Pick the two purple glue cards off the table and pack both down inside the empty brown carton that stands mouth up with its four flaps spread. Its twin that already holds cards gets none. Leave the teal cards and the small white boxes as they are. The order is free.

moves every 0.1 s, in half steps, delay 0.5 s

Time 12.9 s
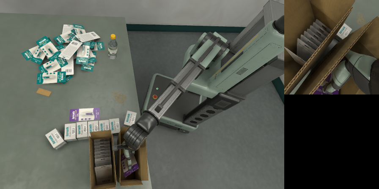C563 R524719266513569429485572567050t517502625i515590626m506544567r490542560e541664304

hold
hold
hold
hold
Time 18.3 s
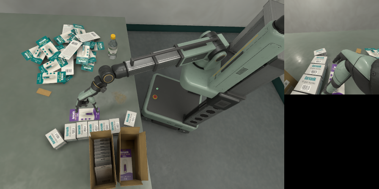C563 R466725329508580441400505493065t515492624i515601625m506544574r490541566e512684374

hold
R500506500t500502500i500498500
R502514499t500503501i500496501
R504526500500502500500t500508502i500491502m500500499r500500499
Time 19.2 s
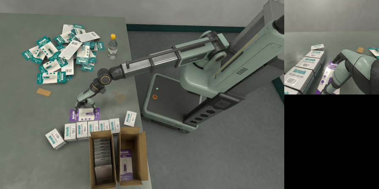C563 R463736331507581441401500488063t515494625i515599625m506544574r490541566e510694377

Rt498497499i499501500m500500502r500500502
R500502500t499506501i500493501m500500498r500500498
Rt499499500i500501500m501500500r500499500
Rt499498499i500503499m500500501r500500501
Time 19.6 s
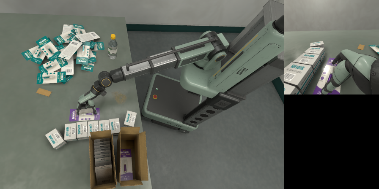C563 R464742331507581441401500489054t515499626i515593627m506544573r490541564e511699376

Ri499505499m500500501r500500501
Ri500500499
Rt499503500i500495500
R499498503t499508500i500491500
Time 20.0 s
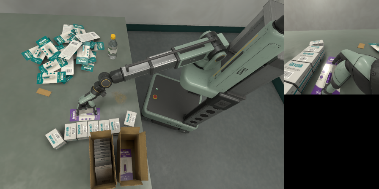C563 R464744331507581441401500489058t516496625i515596626m506544574r490540566e511701376

hold
Rt499501500i500497500
Rt499505501i500494501m500500499
Rt499509501i500490501m500500497r500500497
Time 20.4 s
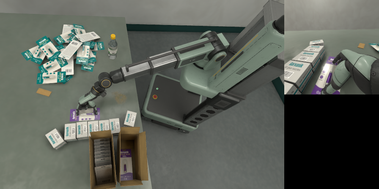C563 R464744331507581441401500489061t516495624i515599625m506544574r490540566e511701376

Rt499510501
Rt500510501m500500497r500500497
Ri500491501m500500497r500500497
Rm500500497
Ri500491501m500500497r500500497
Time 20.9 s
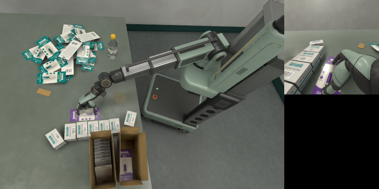C563 R464744331507581441401500489056t516498624i515593625m506544574r490540566e511701376

hold
Rt499509501m500500497r500501497
R500498500
R500486500t499507500i500493500m500501497
R501470502m500501499r500501499
R505440504498504497500i500494500r500501500
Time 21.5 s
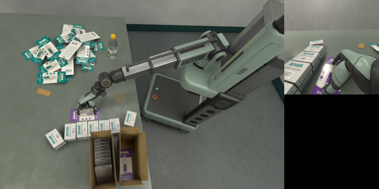C563 R464744331507581441401500489053t516499624i515592626m506544568r490540560e511701376

R512410504499508494500t501506501i500495501m500500501
R524378501499518487500m500499502r500500501
R538358497500524481500t501505501r500500501
R553350486500532474500i500495500r500500502
R560352472499538472500
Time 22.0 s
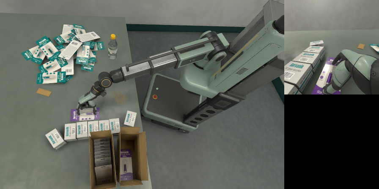C563 R464742331507581441401500489053t515500624i515591625m506545564r490541557e511699376

R568358455500542469500
R573364443500544467500m500500501
R575372432500546467500r500499500
R577380423501548464500
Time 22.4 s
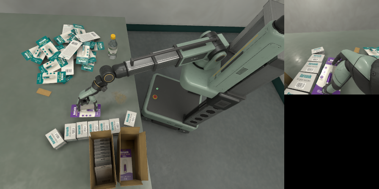C563 R468723331507580440400507497052t516501625i515591626m506544566r490542558e515682375

R578388413501550464500
R581394407501550464500
R582404401500548462500
R583412396499548461500
